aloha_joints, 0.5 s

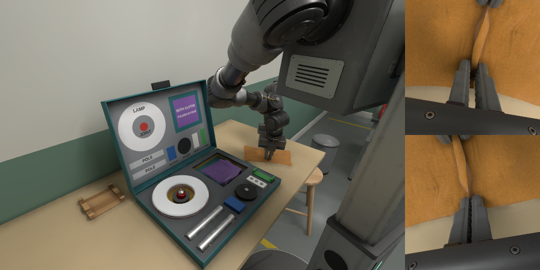R joints 66 20 -117 90 -51 -11 19, 387 -134 15, -16 14 -98, 66 75 -1, 2. L joints 52 -7 -107 85 -64 -45 134, 323 -79 16, 16 -14 -98, -66 -75 0, 8. Torso joints 899. Base. Camera -225 582 546, 77 -43 -47, -48 -88 2
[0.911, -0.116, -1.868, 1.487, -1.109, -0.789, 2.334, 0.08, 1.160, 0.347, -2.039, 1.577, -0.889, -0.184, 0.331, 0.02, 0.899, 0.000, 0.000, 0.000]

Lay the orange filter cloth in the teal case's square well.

[0.934, -0.119, -1.831, 1.543, -1.207, -0.791, 2.417, 0.04, 1.193, 0.364, -2.023, 1.641, -0.923, -0.193, 0.372, 0.01, 0.899, 0.000, 0.000, 0.000]
